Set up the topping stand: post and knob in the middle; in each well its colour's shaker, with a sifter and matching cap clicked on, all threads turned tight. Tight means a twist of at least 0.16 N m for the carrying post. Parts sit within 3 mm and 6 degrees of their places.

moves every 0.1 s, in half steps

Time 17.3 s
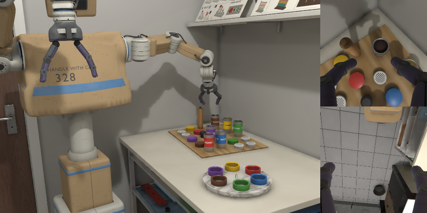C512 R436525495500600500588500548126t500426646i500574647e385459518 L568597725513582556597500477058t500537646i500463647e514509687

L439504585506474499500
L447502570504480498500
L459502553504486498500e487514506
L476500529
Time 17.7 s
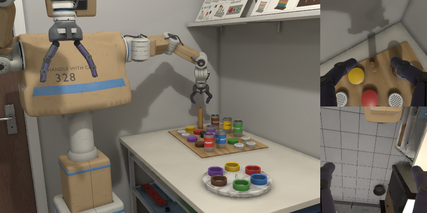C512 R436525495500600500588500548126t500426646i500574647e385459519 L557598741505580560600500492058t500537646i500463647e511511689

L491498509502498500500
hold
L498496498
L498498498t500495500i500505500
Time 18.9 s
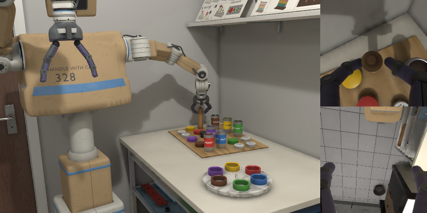C512 R436525495500600500588500548126t500426646i500574647e385459518 L558615740504579561600500494036t500527645i500475646e514524686

L496518500i500498501
hold
L496496500
hold
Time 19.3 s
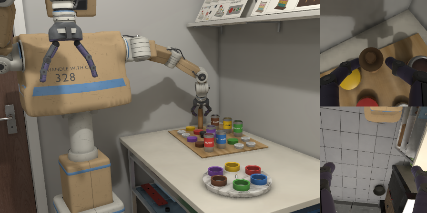C512 R436525495500600500588500548126t500426646i500574647e385459518 L558617740504579561600500493039t500528646i500473647e513527686

hold
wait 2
L496496500
L494494499
hold
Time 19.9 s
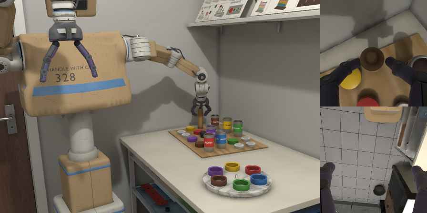C512 R436525495500600500588500548126t500426646i500574647e385459519 L558617740504579561600500493039t500528646i500473647e513527686

hold
hold
L498498500t500495500i500505500
Le500510498
Lt500495500i500505500
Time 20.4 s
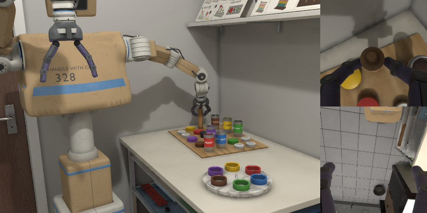C512 R436525495500600500588500548126t500426646i500574647e385459518 L557617740504579561600500493031t500524646i500476647e513527687

Lt500495500i500505500
Lt500495500i500505500
Lt500499500i500501500
L498494500t500490496i500517494
L498476498t500479490i500532484
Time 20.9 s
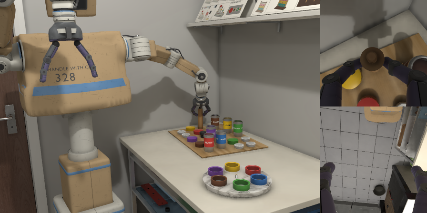C512 R436525495500600500588500548126t500426646i500574647e385459518 L557617740504579561600500493026t500521646i500479647e512527687

L501456492500502500500t500471485i500542475
L511446463498508500500i500540477
L523448430498514500500t500472486i500541476e495466507
L529462411500518500500e506480499
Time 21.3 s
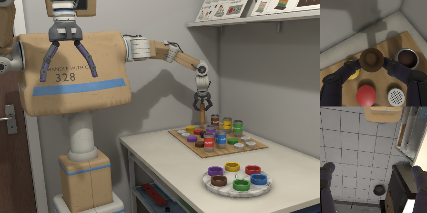C512 R435525495500600500588500548126t500426646i500574647e385459518 L561607732508580560599500487023t500519645i500480646e510519689

L534478403500518500500e522496487
L539490398500518500500
L539494398500516500500
L536496402500516500500e557490465
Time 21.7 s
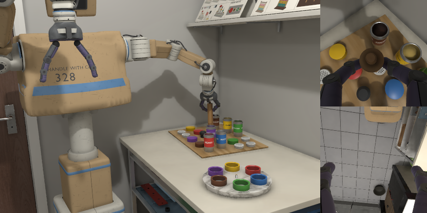C512 R436525495500600500588500548126t500426646i500574647e386459518 L569605710516579559597500474023t500519645i500480646e517518685

L536496402500518500500e566476456
L536496400500518502500e572474442
L536496400500516502500e568484440
L534498401498516500500e557494443
